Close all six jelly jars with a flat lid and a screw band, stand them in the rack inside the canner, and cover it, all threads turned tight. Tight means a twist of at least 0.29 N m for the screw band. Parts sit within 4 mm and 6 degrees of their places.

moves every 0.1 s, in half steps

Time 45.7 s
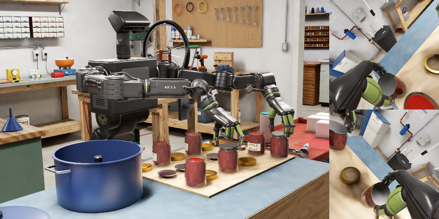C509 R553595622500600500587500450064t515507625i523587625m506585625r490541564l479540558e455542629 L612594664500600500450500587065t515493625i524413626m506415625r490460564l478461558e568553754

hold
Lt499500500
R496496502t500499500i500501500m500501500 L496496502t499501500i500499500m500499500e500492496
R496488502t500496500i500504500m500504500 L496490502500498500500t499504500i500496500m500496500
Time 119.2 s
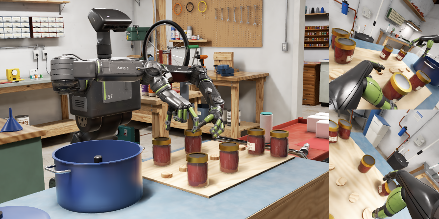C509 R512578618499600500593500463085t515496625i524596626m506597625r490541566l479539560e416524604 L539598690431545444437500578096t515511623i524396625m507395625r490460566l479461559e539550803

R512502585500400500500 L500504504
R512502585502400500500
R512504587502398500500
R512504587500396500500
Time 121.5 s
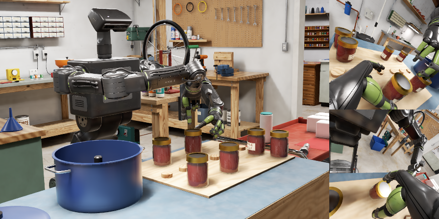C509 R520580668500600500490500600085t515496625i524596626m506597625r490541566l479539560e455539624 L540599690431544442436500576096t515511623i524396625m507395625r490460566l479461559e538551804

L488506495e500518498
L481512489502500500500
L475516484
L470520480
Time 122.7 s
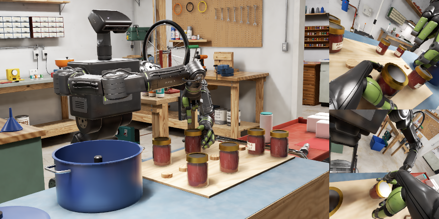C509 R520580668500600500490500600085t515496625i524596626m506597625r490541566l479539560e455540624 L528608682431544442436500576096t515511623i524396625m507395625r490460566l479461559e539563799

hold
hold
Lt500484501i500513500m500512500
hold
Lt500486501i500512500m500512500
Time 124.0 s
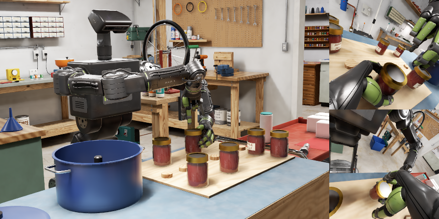C509 R520580668500600500490500600085t515496625i524596626m506597625r490541566l479539560e455540624 L528607681429544445438499579065t513492624i524412626m506411625r490460563l479460556e539563799

R498500500 L490482475500536500500r500500497l500500498
R498506500 L485484457500558500500r500500497l500500498
R496514500 L480488445500576500500
R496518498 L478496443500582500500t506458490i498522498r500499497l500499498e527542344
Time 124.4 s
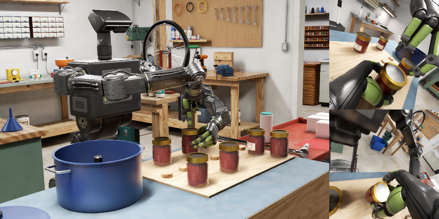C509 R520582668500600500490500600085t515496625i524596626m506597625r490541566l479539560e455541624 L524605673412544484482499598065t513492624i524413625m507412625r490460560l479460554e545571781

R496516498 L474504448500576500500e516526336
R494510500 L477506462498558500500e502512367
R494506502 L484506477498538500500t507458490r500499498l500499498e493508408
L491506493500518500500
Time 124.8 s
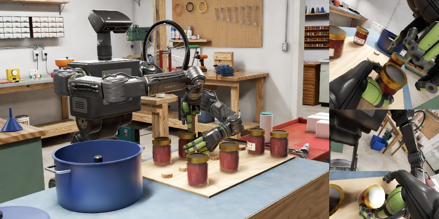C509 R520585668500600500490500600085t515496625i524596626m506597625r490541566l479539560e455542624 L521607666412543518520500598065t514492624i524412625m506412625r490459557l478459552e546575752

L494504500
Lr499499499
hold
hold
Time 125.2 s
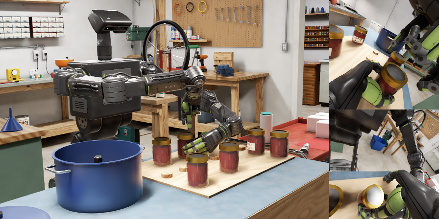C509 R520585668500600500490500600085t515496625i524596626m506597625r490541566l479539560e455542624 L520608667412543519521500598065t516492625i524412625m506412625r490458556l478458551e546575751

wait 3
R496498498 L498498500
hold
Lt503458490r500499500
L498498500
hold
R496502500i500501500
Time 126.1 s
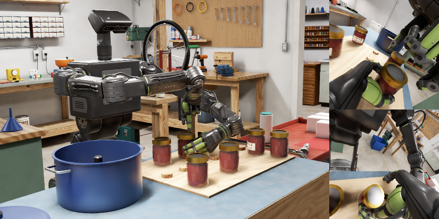C509 R520585668500600500490500600085t515496625i524596626m506597625r490541566l479539560e455543624 L521608667412543519521500598065t516492625i524412625m507412625r490457556l478458551e546575751

R492508499
R490516497
R490526497502500498500
R490530499 Lt502458490m499520497
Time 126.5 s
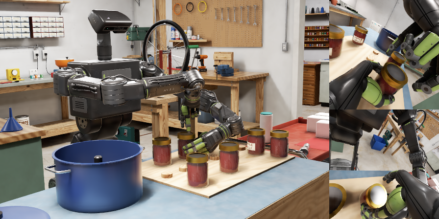C509 R519589668500600500490500600086t515496625i524597626m506597625r490541566l479539560e454545623 L521608667412543519521500598065t516492625i524412625m507412625r490457556l478458551e546575751

R492528499
R494520498
R496512498
hold
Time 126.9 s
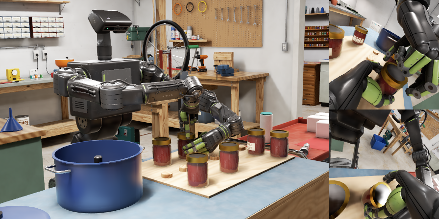C509 R518594667500600500490500600086t515496625i524597626m506597625r490541566l479539560e453548622 L521608667412543519521500598065t516492625i524412625m506412625r490457556l478458551e546575751

R498500500
hold
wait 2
Rt500511500i500489500m500488500
hold
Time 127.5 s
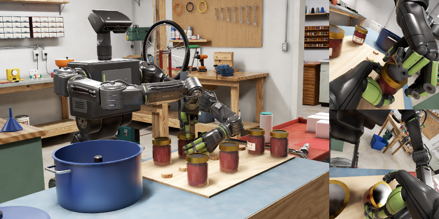C509 R518594667500600500490500600082t515498625i524595626m506595626r490541566l479539560e453548622 L521608667412543519521500598065t516492625i524412625m506412625r490457556l478458551e546575751

Rt500511500i500489500m500488500
Rt500510500i500490500m500500499 Lt501458490m500520497
Rt500506500i499498500m500496499r500500499l500500499
Rt500515500i499495500m500492499r500500497l500500497
Rt501523499i499491500m500487499l501500497
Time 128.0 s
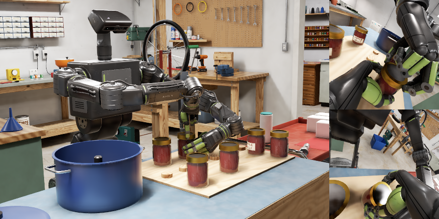C509 R518594667500600500490500600066t515506625i524587626m506587625r490541565l478539559e453548622 L521608666412543519521500598065t516492625i524412625m507412625r490457556l478458551e546575751

Rm500488499r500500497
Rt501524497i499489499m500487498r500500497l501501498
Rl500500498
R496498502500506500500r500500497l500500498 L498498502500498498500
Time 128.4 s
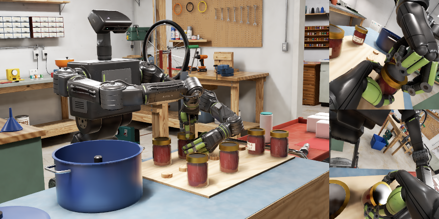C509 R518594667500600500491500600064t515507625i524586625m506586625r490540561l479540555e453548622 L520608666412544519521500598065t515492625i524412625m507412625r490457556l478458551e546575751

R496498500500518500500t501523498r500500497l500500498e485494487 L498498502500494498500
R496498500500538500500 L498498502500490500500
R496498502500562500500i499490500r500501497l500501498 L498498502500486500500
R496498502500576498500 L496498504500482500500
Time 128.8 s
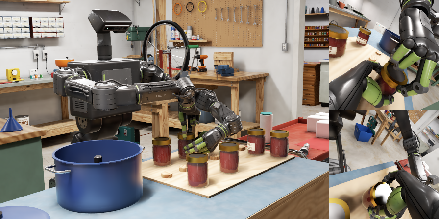C509 R518595667500600500527500596064t514506624i524586625m506586625r491541558l479540553e447547617 L521608666411544511512499599065t515492625i524412625m507412625r490457556l478458551e546575755

R496498502500582498500e453468465 L496498504500478500500
R498498502500582500500t503524498r499501499l500501499 L496500504500478500500
R498498500502576500500e473446484 L496500504498480500500
R498498500502572498500 L496500504498482502500
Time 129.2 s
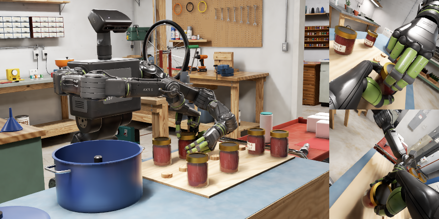C509 R519595668500600500576500564064t514507624i524586626m506587625r490542557l478541552e438538611 L521608667410544497496500600065t515492625i524412625m507412625r490457556l478458551e546575763

R496498500500570498500t504524498r500501499l500501499e494458500 L494498502500482500500
R496498500500570500500e500498500 L494498502500482500500
R496498500500574500500e510528503 L496500502500482500500
R498498500500580500500 L496500502500480500500
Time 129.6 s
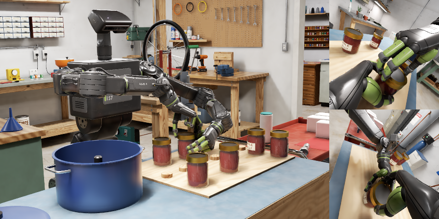C509 R519595668500600501599500515064t515507625i524586626m506587625r490543556l478542551e438536611 L521608667412544485483500599065t515492624i524412625m507412625r490457556l478458551e545575770

R500498500500590500500 L496500504500476500500
R500498500498598500500 L496500504500474500500
R498498500498606500500 L494500502500476500500
R498498500500608500500e575504563 L494500500498478500500
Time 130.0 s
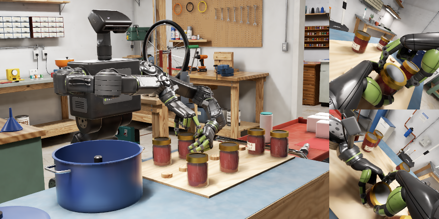C509 R519595668500600501582500443064t516507625i524586626m506587625r490543556l478542551e449538619 L521608667416544470466500594065t515492624i524412625m507412625r490457556l478458551e545573778

R500496498500606500500 L494500500498484500500
R498496498498598500500 L494500498500490500500
R496496498498588500500e551516560 L494500498500494500500
R496496498498576502500e542506557 Lt503458490
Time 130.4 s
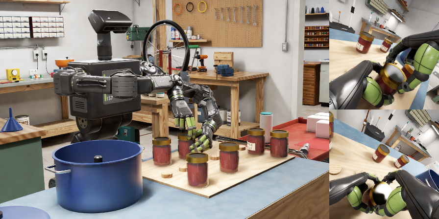C509 R519595667501600501526500403064t516507625i524586626m506587625r490543556l478542551e462541632 L521608667418544464459500591065t515492624i524412625m507412625r490457556l478458551e544572781

R496496500498566502500e534490550
R496496500500560500500e529490544
R498496500500556500500e523488538
R498496500500552500500e519480535
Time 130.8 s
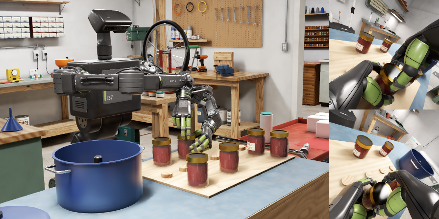C509 R519595667500600500481500402064t513507625i525586626m507587625r490543556l478542551e467539641 L520608667418544464460500591065t515492624i524412625m507412625r490457556l478458551e544572781

R498496500500546500500e512480527
R496496500500538500500e512486525
R496496498500528500500t510522498i497489499
R496496498502518498500e505494510
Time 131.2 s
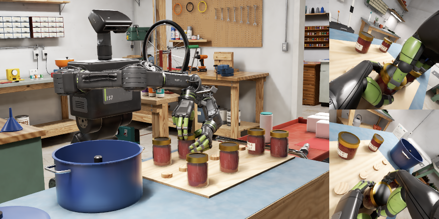C509 R519595667500600500458500409064t510508624i525585625m508587625r490543556l478542551e470536646 L520608667417544465461500592065t514491624i525412625m507411626r490457556l478458551e544572780

R496496500502510498500t514523498m498486498
Lt505459490i497524498m499521496
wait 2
Rt505514500i498494500m499491499 L498502500t503474496i498514499m499513498
R496498500500500502500t501502500i500499500m500498500 Lt500495500i500502500m500502500
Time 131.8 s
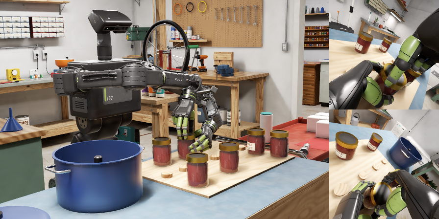C509 R519595667501600500456500410063t514508625i525585625m507587625r490543556l478542551e470535646 L520608667417544465461500592065t514491624i525412626m508411626r490457556l478458551e544573780

R496498500500488502500t500498500i500502500m500502500 Lt500502500i500498500m500498500
R496498502500476500500t500497500i500504500m500504500 L498502500500496500500t500503500i500496500m500496500
R494498500500482500500t500493500i500509500m500508500r500499502l500499501 Lt500509499i499492500m500492500r500501501l500501501
Rt500487500i499514500m499514500r500497503l501498504 Lt500519499i499485499m499482500r500502504l500500503
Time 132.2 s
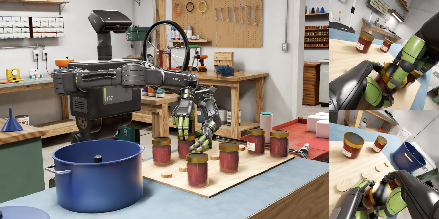C509 R519595667500600500468500405072t514504625i525590625m507592625r490542556l478542551e469534645 L520608667418544463459500591074t514496624i525407626m508407626r490457556l478459551e544573781

R498498500t501490500i499511500m499509500r500498506l500498503 Lt500515500i499489500m499487500l500501503
Ri499505500m499504500r500499504l501498505 Lt500508500i499496499m499496499r500501507l501502506
Ri499499500m500499500r500500503l500500503 Lt500500501i499502501
Rr500500502l500500503 L496496498t501498501m499504500l500500503e496508500
